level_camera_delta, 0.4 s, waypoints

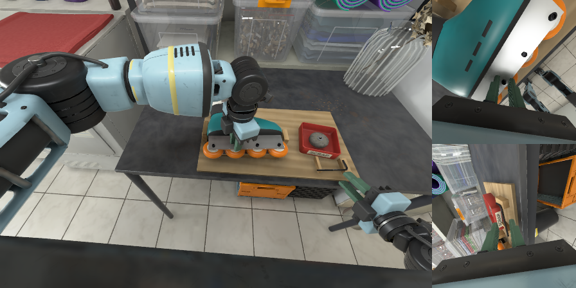R 366 441 191, -8 38 92, 2 92 -38, 23. L 59 405 292, 0 100 0, 36 0 -93, 19. Base. Camera 1207, 0 81 58, 100 0 0

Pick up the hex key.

R497507522500505500490 L500500500500425500500 B500500500
